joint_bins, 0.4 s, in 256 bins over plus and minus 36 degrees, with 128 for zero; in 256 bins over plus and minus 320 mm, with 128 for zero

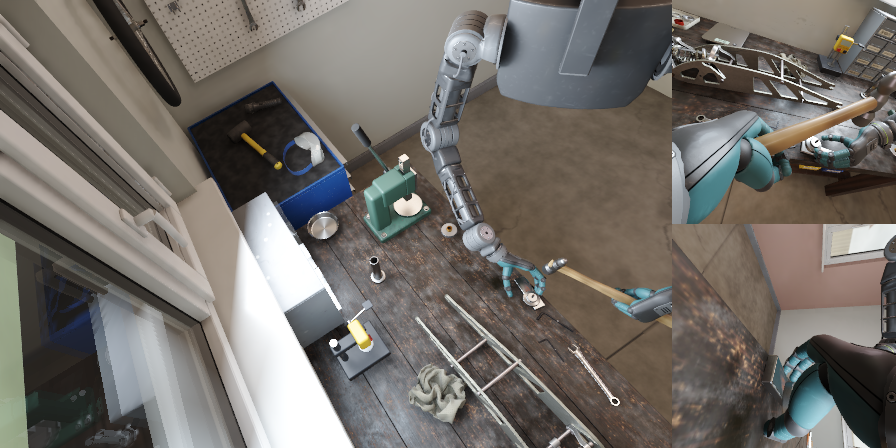R joints 1 14 -39 81 76 -34 -137, 417 43 17, 67 36 -65, -42 91 7, 63, tips 15 8 125, 21 87 125, 4 86 125, -13 86 122. L joints 5 45 -18 95 84 -70 6, 420 237 160, -51 -53 -67, -86 38 34, 0, tips 11 -59 111, 20 -40 110, 5 -39 70, -9 -37 63. Torso joints 663. Base. Camera 968 -103 1243, -43 -35 -83, -36 91 -20

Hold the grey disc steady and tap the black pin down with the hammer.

127 130 127 136 120 128 138 162 128 128 128 128 127 128 128 128 128 128 128 128 128 128 128 128 128 128 128 0 128 128 128 128 128 128 128 128 128 128 128 128 128 128 128 128
